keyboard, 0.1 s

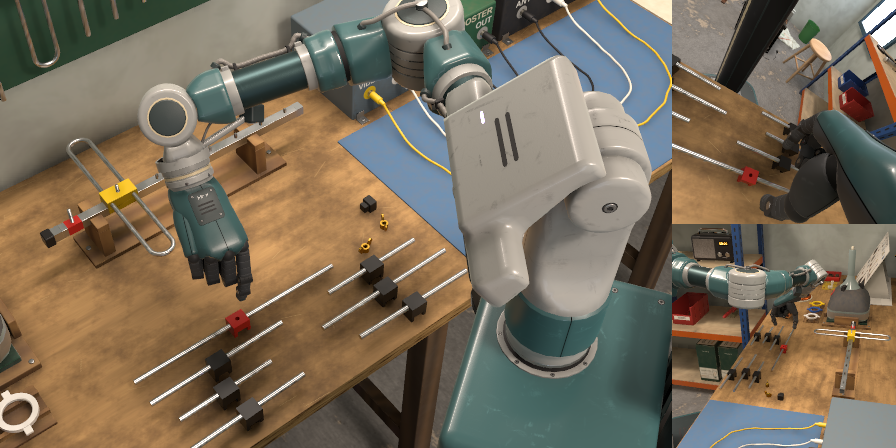R -139 970 760, -1 100 0, 48 1 -87, 40, tips 15 9 125, 15 84 125, 6 43 74, -10 40 66, -22 39 59. Base. Camera 1086, 0 76 65, 100 0 0

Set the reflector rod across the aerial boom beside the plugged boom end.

> d1 f14 s1 q2
